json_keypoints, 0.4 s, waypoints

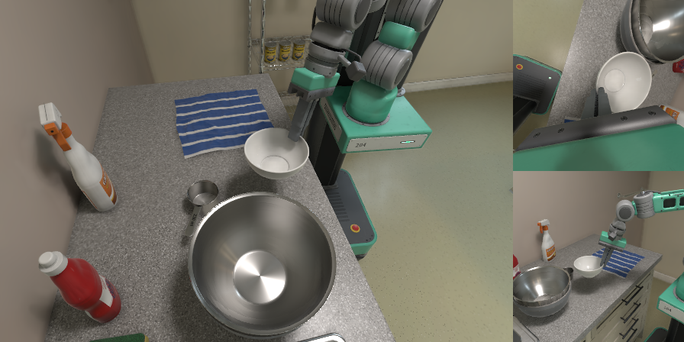R 334 -328 165, 21 -24 -95, 61 -73 32, 3. Camera 787 -479 571, -65 9 -75, 11 99 2
{"arm": {"points": [309.1, -299.1, 278.9, 326.8, -319.7, 161.5, 340.9, -336.5, 168.8]}}

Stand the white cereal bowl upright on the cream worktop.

{"arm": {"points": [308.0, -297.6, 197.0, 326.8, -319.8, 80.2, 339.0, -334.3, 86.6]}}
